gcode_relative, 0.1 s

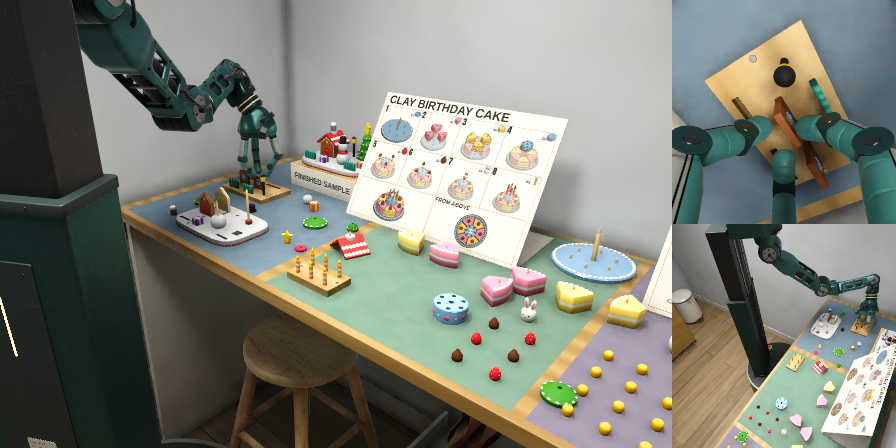R 599 -52 61, 0 0 -100, 0 100 0, 23, tips 0 -20 152, 17 10 153, -17 10 152. Base. Camera -646 -533 498, 89 20 -41, 22 -98 0

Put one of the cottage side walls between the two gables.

G91 G1 X-0.2 Y0.4 Z-3.9 A0.0 B0.0 C0.0 S22.4
